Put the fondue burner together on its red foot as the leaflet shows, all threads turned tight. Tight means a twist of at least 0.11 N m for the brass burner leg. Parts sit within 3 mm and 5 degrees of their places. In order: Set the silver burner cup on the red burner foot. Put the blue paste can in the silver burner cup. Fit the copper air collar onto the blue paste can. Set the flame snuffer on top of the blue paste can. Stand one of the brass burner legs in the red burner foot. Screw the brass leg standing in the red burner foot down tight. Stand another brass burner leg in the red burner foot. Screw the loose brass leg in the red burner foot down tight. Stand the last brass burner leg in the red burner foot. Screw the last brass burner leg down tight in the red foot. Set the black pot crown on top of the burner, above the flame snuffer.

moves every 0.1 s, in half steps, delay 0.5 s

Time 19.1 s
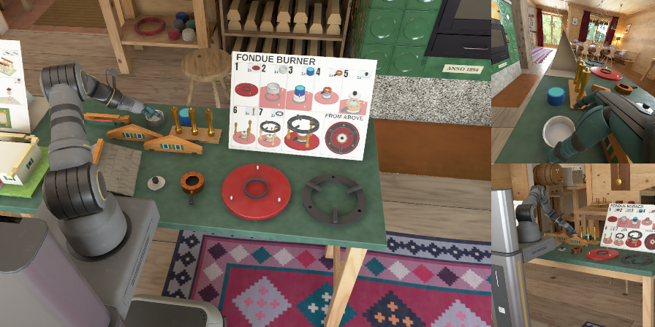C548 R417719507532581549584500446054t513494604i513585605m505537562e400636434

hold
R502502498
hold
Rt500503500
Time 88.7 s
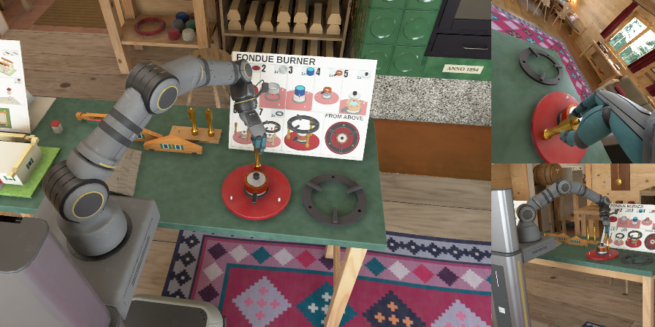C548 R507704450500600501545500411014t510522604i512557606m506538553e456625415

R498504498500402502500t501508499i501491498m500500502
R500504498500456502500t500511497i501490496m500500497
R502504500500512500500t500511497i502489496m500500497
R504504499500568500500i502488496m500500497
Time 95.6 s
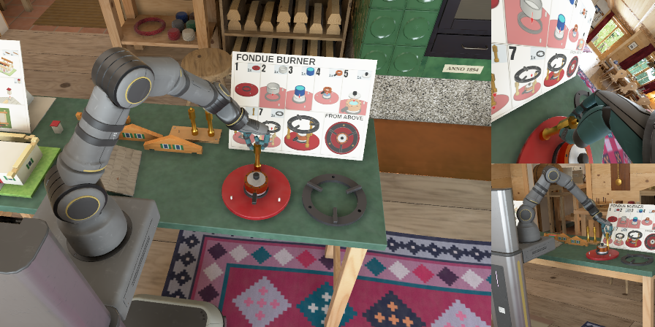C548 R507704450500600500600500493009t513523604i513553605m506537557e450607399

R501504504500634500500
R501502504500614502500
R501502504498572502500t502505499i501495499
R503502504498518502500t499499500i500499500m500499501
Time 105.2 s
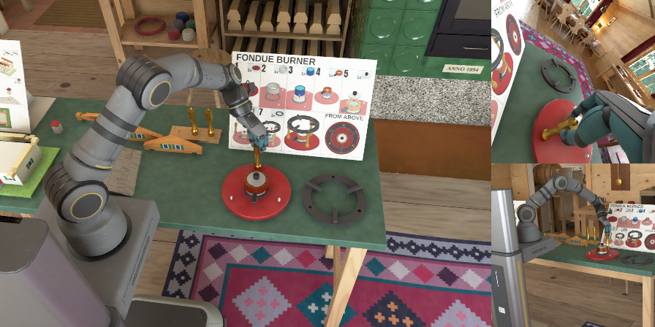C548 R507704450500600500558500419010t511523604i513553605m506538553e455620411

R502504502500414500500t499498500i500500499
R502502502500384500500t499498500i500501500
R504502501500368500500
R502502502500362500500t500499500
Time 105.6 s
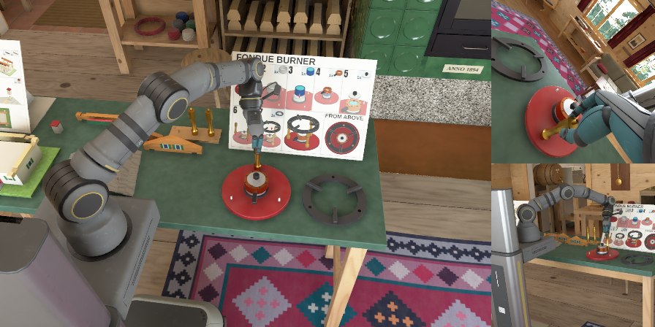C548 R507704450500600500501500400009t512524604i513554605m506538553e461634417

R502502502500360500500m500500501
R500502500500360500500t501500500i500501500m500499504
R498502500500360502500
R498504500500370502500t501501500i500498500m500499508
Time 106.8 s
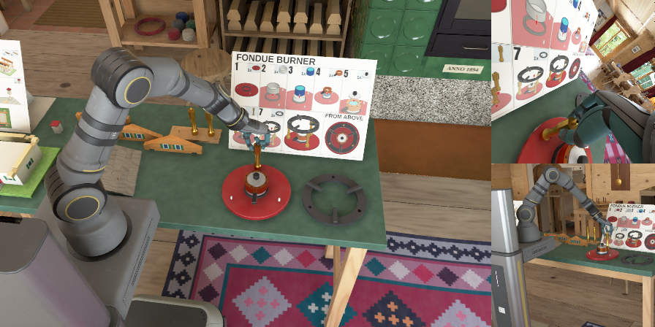C548 R506704450500600500600500509010t513523604i513554605m506537561e449606397

R500502500498640500500
R500502500498640500500
R500502502498640500500t503512497m500501498
R498502502498630500500
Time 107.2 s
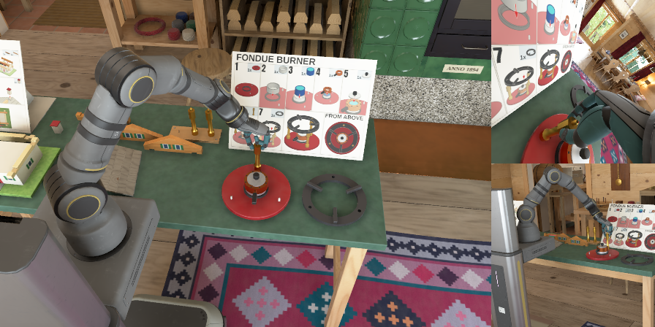C548 R507704450500600500598500478009t512523604i514552605m506537557e451609401

R499502504500612502500
Rt501505499i500495499
R501502504500516502500t499499500i500499500m500499501
R502502502500460500500t499498500i500499500
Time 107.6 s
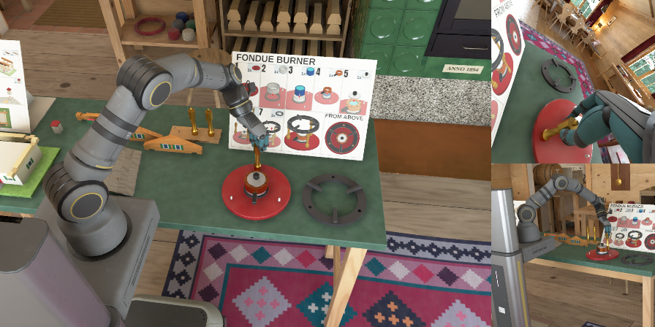C548 R507704450500600501558500419009t512523604i514552605m506537554e456620411

R502504502500414500500t499497500i500500499e460412481
R502504502500386500500
R502502502498370500500t500499500
R502502502498364500500
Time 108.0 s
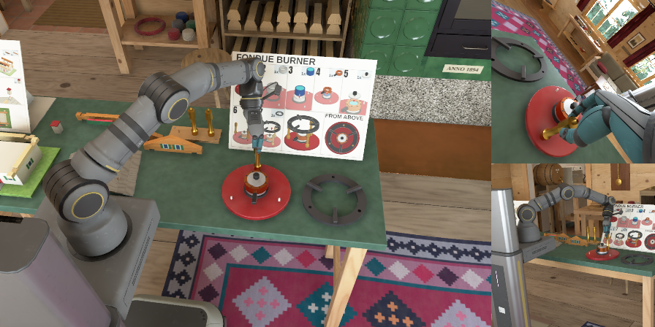C548 R507704450500600500500500400009t513524604i513554605m506538552e461634417

R502502502500362500500i501498500
R500502502500362500500
R498502500500362500500i500499500
R498502500500372500500
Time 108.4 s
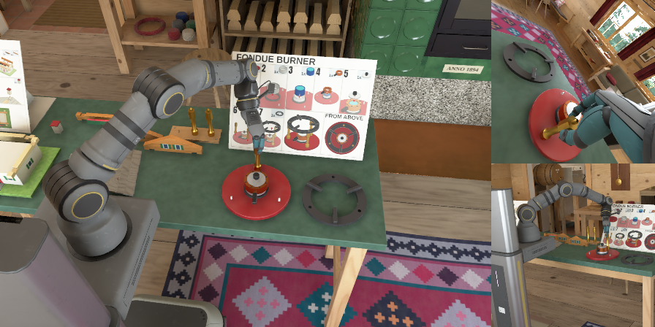C548 R507704450500600500529500404012t512522604i513556605m506537553e458627415

R498504498500388502500t499501500i500501500
R500504500500416502500t501500500i499498501m499500509
R500502500500444502500i499498501
R502502502500470500500t501501500i500501500
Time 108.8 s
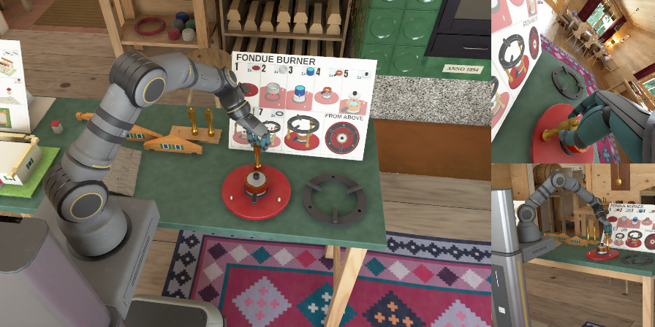C548 R507704450501600500585500447012t512521604i514554605m506537553e452613407

Rt500506499i501497498m500500502
R504502501500494500500t501510498i502492497m500500498
Rt501512497i502489497
Ri501490497m500500497
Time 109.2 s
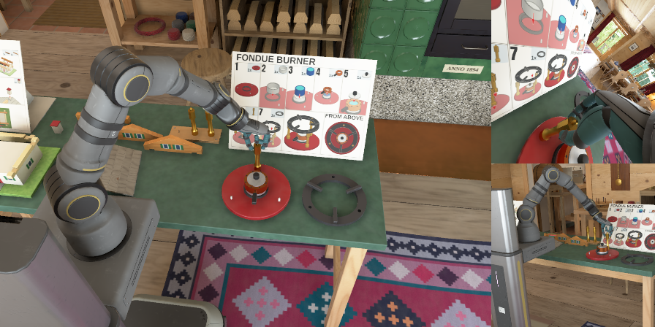C548 R507704450500600500600500507012t512521604i513555605m506536556e449606398

Rm500500497
hold
R502502502500512500500m500500497
R502502502500534500500
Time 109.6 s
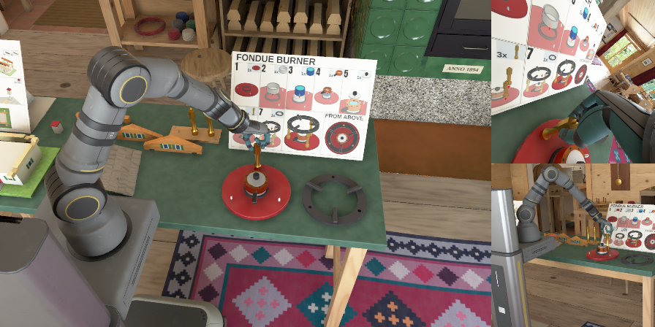C548 R506704450500600500598500520009t513524604i513554605m505536562e449605397

R504502501500564500500
R504502501500596500500m500500498
R504502501500620500500
R502502502500632500500
R502502502498638500500m500501498
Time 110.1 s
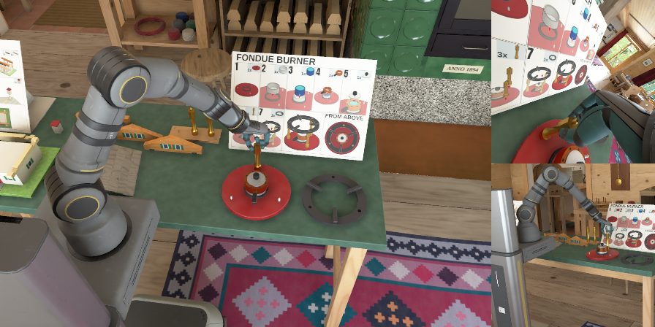C548 R506704450500600500598500519009t513524604i513553605m505537557e449605397

R500502502498640500500
R500502502498640500500
R500502502498640500500
R500502502500630502500t503512497
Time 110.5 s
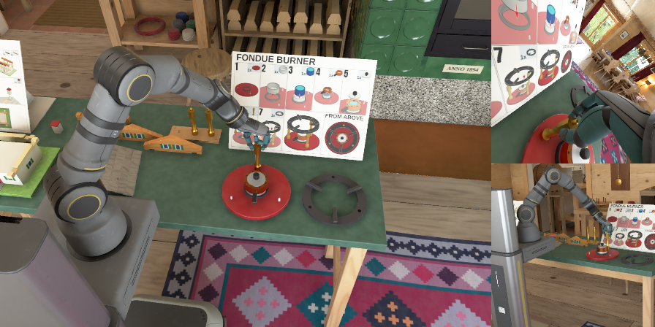C548 R507704450500600501598500478009t512523604i513553604m505537555e450609402

R501502504500612502500
R501502504t502506499i501495499
R501502504498516500500t499499500i500499500
R502502502498460500500t499498500i500500499
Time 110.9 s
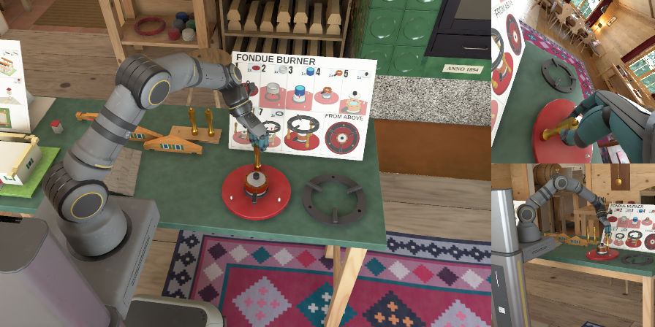C548 R507704450501600500558500419009t511523604i513553604m505538553e455620412

R502502502500414500500t499498500
R502502502500384500500i500499500
R502502502500368500500i500499500
R502502502500362500500
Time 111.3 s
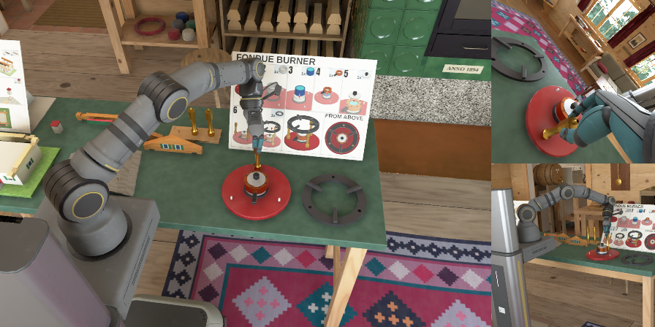C548 R507704450500600500501500400009t512525604i513554605m505538553e460634417

R500502502500360500500
R500502500498360500500i500499500
R498502500498360500500
R498502500498370502500t502500500i500498501m500499510
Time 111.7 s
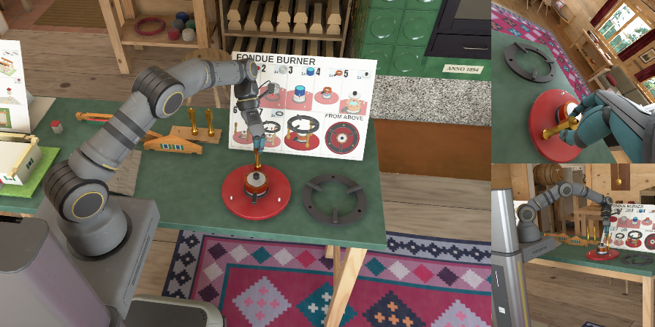C548 R507704450500600500530500405012t511522604i513556604m505538553e458627415

R498504500500388502500
Rt501501500
R500504500500482500500t500505499i500497499m500501502
R502502502500540500500t500510498i501493497m500500498
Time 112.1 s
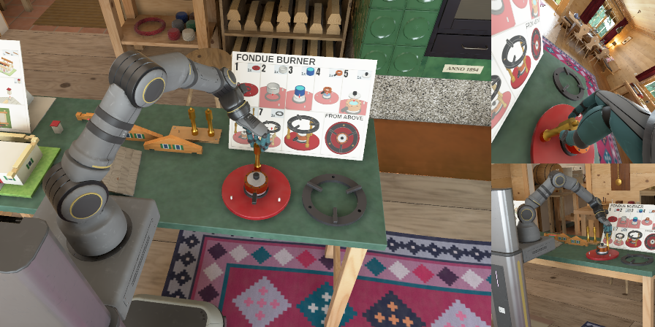C548 R507704450501600500586500449012t511521604i513555604m505538553e452613406

R504502501500588500500t500507499i501495498
R504502501500616500500t501506499i501494498m500500497
R502502502500632500500t502508499i501494499m500500497
R502502500500638500500t503510498i501493498
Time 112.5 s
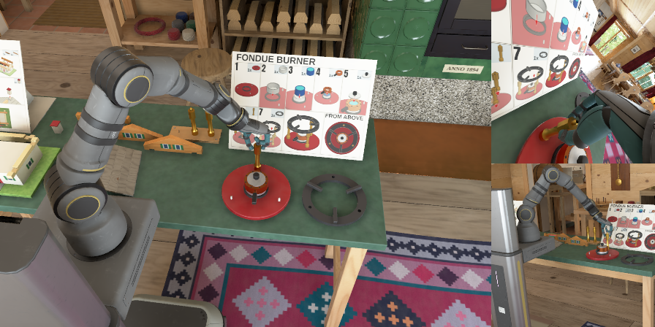C548 R507704450500600500600500508012t513521604i513554606m505536562e449606398

R500502502500640500500t503511497i501492498m500500497
R500502502498640500500t503512497i501491497
R500502502498640500500i501490497m500500497
R500502502498630500500
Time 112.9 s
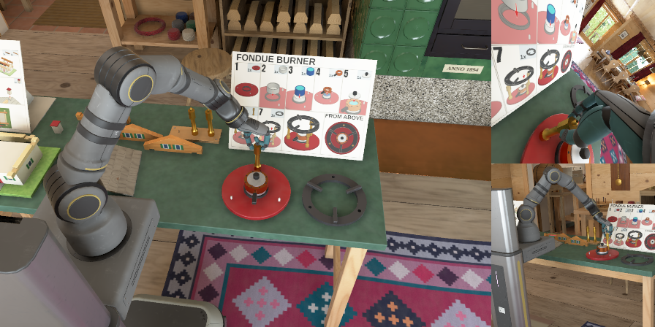C548 R507704450500600500598500478010t512523604i513553605m505536560e450609402

R500502502498614500500m500500498
Rt502506499i501494499
R503502504500518502500t499500500i500499500m500500501
R503502504500462502500t499499500i500501500
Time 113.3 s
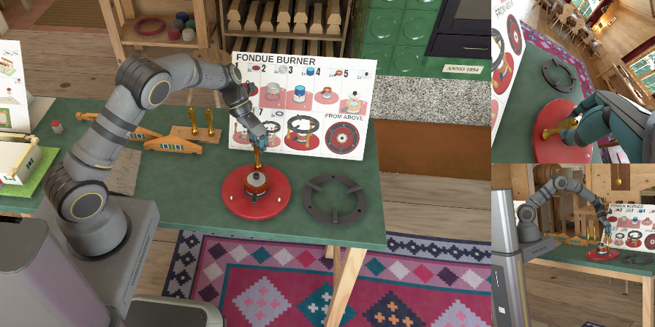C548 R507704450500600501559500419009t512524604i513553605m505537556e455620411

R502502502500416500500t499498500
R502502502500386500500i500501500
R502502502500370500500e445388458
R502502502500364500500t500499500
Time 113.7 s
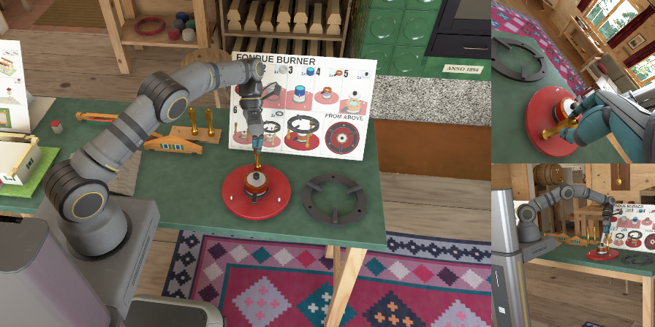C548 R507704450501600500501500400009t512524604i513554605m505537554e460634417

R502502500500364500500
R500502500500364500500m500500502
R500504500500364500500m500501503
R498504500498372500500m500500502
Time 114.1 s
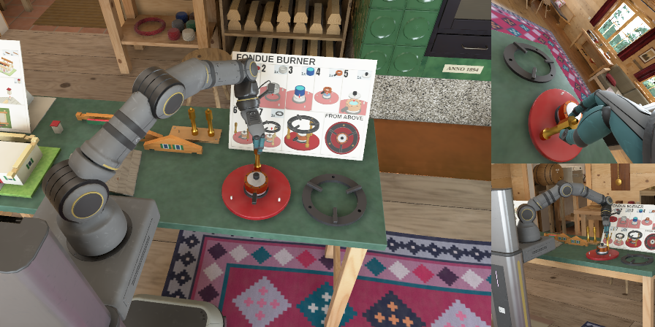C548 R507704450500600500530500405012t512522604i513556606m505537555e458627415

R498504500498390502500m500500502
R498504500500416502500t501502500i500498500m500500505
R500504500500444502500t501506499i501494499m500500504
Rt501510498i501490498m499500500
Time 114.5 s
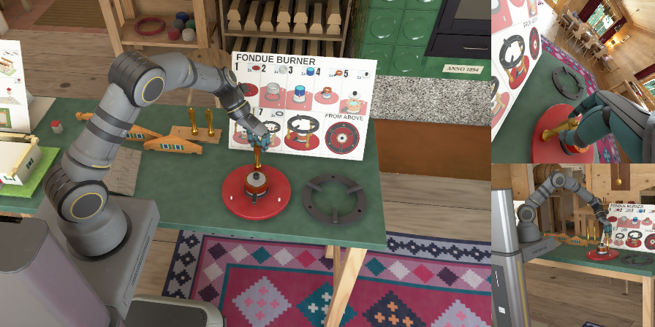C548 R507704450501600500585500447013t512521605i513556606m505537556e452613407

R502502502500486500500t501513496i501488496m500500497
hold
Ri502488496m500500497
hold
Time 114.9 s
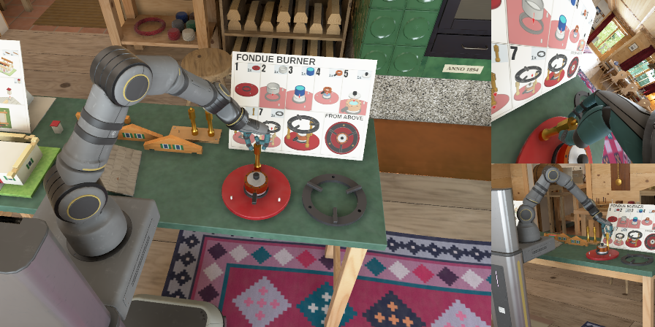C548 R507704450500600500600500506013t512521605i513556606m506537559e449606399

Rm500500497
hold
hold
Rm500500498
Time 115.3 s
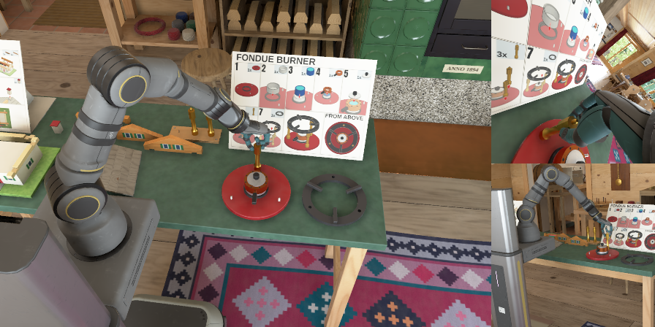C548 R506704450500600500598500520008t513524604i513554605m505537559e448605397

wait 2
R502500502500522502500m500501499
R502500502500546502500
R502500502500580500500
R502500502500608500500
R502500502500626500500
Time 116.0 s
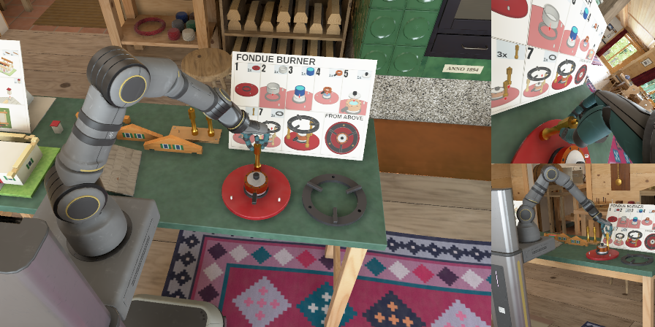C548 R506704450501600500598500520009t513524604i513553605m505537554e448605397

R502500502500634500500
R500500502498636500500
R500502502498638500500
R500502502498638500500
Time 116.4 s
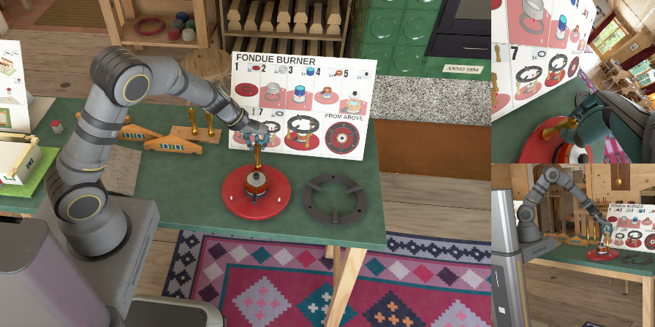C548 R507704450500600500600500495009t512524604i513553605m505538553e449606399

R500502502498636500500
R501500504498620500500
R501500504500594502500t503509498i501491497
R501500504500542502500t501503499i501497499
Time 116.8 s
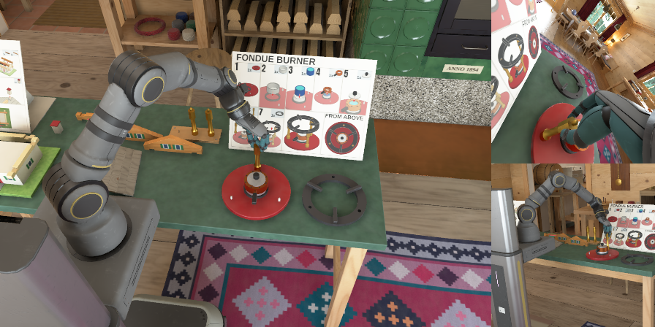C548 R507704450500600501573500432009t511524604i513553605m505538553e452615408

R500500502500490500500t499499500i500499500
R502500502500436500500t499498500i500500499
R502502502500400500500t499497500i500500499
R504502501500376500500
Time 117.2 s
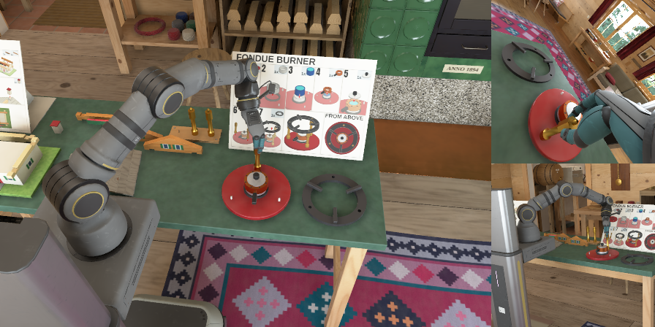C548 R507704450500600500514500401009t511524604i513554605m505538553e458629416

R502502502500366500500t500499500i500499500
R502502502500362500500
R500502502498362500500
R500502500498362500500m500500501
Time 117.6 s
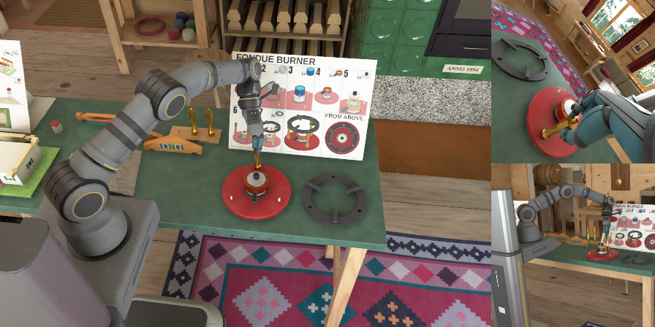C548 R506704450500600500517500402011t511523604i513556605m505538553e459632417

R498504500498366500500t502499501m500499509
R498504500500380502500i500497501
R498504500500406502500
R500504500500458502500t500501500i500498500
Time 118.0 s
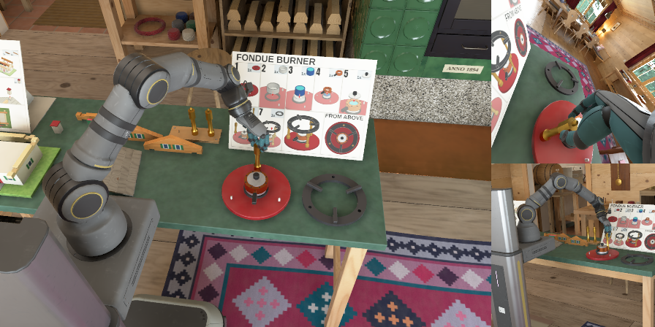C548 R507704450501600500576500435013t511522604i513556605m505538553e454617410

R500502500500512500500t500507499i500496498
R502502502502564500500t501511498i501492497m500500498
R502502502502602500500t501513496i502488496m500500497
R504502501500624500500
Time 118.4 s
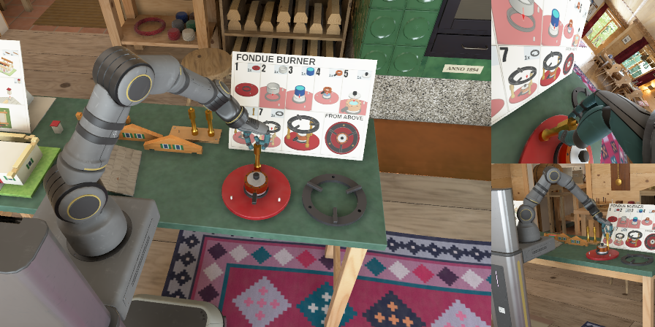C548 R507704450500600500600500499013t513520605i513555606m506536561e449607400

R502502502500634500500t502512497m500500497
R502502502498638500500
R500502502498638500500m500500497
R500502502498638500500t504512497
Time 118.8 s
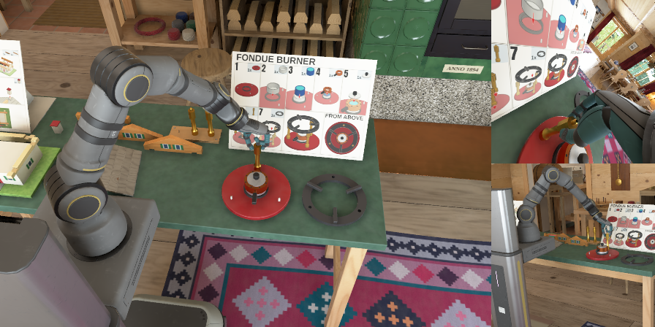C548 R506704450500600500600500494009t512524604i513554605m506537561e449606399

R498502502500636500500
R500502502500620500500m500500498
R501502504500596502500t503509498i501492498
R501502504498544502500t500503499i500497499m500500499
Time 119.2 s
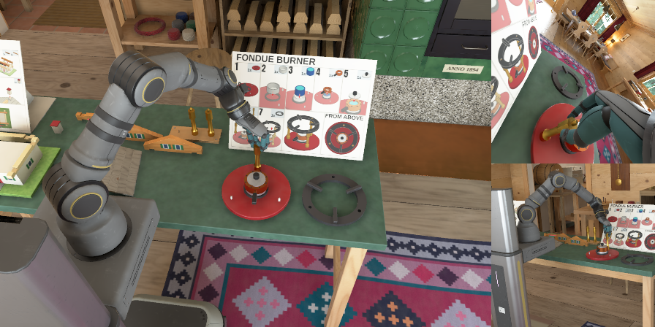C548 R507704450500600501573500432009t511524604i514553605m506537558e453615408

R501502504498490502500t499499500i500499500m500500501
R503502504500438500500t499498500i500500499
R503502504500400500500t499497500i500501500
R502502502500378500500e448390463
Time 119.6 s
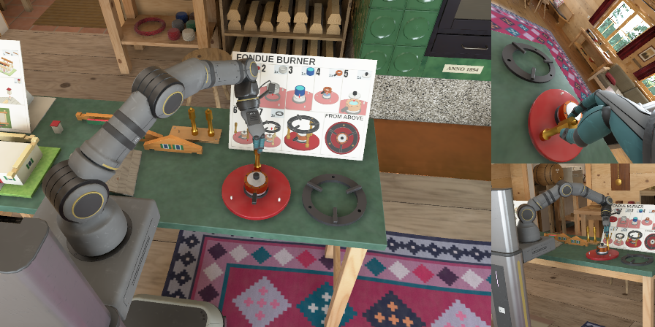C548 R507704450501600500514500401009t512524604i514553605m506537555e458629416

R502502502500368500500t500499500
R502502500500366500500
R500502500500366500500
R500502500500366500500m500500503
